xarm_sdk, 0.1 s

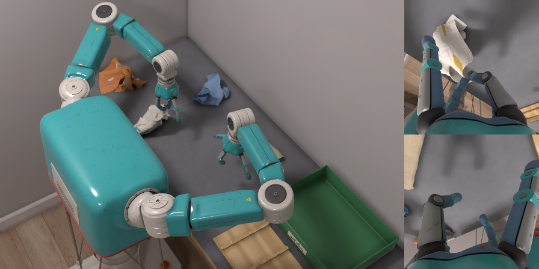R 413 -129 144, 0 14 -99, -100 -1 0, 50, tips 0 -32 123, 96 0 108, 0 32 123, -95 0 110. L 360 193 136, 0 0 -100, 100 -1 0, 0, tips 0 -1 121, 81 0 120, 0 -14 122, -75 0 122. Base. Camera -270 -937 1484, 37 53 -76, 83 -55 2
right.set_servo_cartesian([413.3, -129.3, 144.0, -179.7, 8.3, -89.3])
right.set_gripper_position(338)
right.move_thumb(0.0, -31.8, 123.3)
right.move_index(96.3, 0.0, 108.5)
right.move_middle(0.0, 31.7, 123.2)
right.move_ring(-95.1, 0.0, 109.6)
left.set_servo_cartesian([360.1, 193.2, 136.2, -180.0, 0.2, 89.4])
left.set_gripper_position(0)
left.move_thumb(0.0, -1.1, 121.0)
left.move_index(80.6, 0.0, 120.2)
left.move_middle(0.0, -14.1, 121.8)
left.move_ring(-75.4, 0.0, 121.7)
base.move(0.0, 0.0, 0.0)

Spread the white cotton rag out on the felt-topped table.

right.set_servo_cartesian([416.6, -126.9, 141.8, -179.9, 13.5, -89.3])
right.set_gripper_position(341)
right.move_index(96.0, 0.0, 108.5)
right.move_middle(0.0, 31.9, 123.4)
right.move_ring(-97.0, 0.0, 108.4)
left.set_servo_cartesian([369.2, 189.0, 171.9, -179.9, 0.1, 89.4])
left.move_thumb(0.0, -14.0, 111.4)
left.move_index(84.7, 0.0, 117.4)
left.move_middle(0.0, 7.7, 108.6)
left.move_ring(-75.8, 0.0, 122.0)
base.move(0.2, 0.0, 0.0)
